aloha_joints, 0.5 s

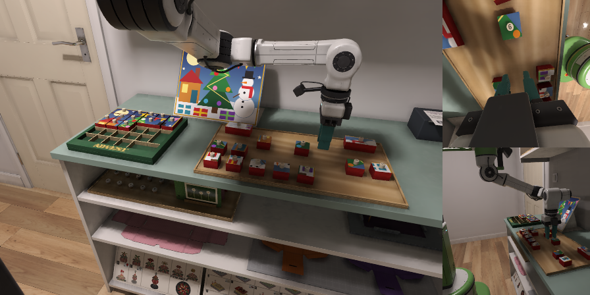R joints -5 65 89 100 -66 -95 -4, 616 -332 88, -1 1 -100, -100 0 1, 30. Torso joints 455. Base. Camera -86 -238 467, 82 23 -52, 27 -96 0
[-0.091, 1.135, 1.560, 1.745, -1.151, -1.660, -0.063, 0.32, 0.455, 0.000, 0.000, 0.000]

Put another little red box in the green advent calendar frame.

[0.161, 1.138, 1.486, 1.477, -1.136, -1.608, -0.040, 0.32, 0.455, 0.000, 0.000, 0.000]
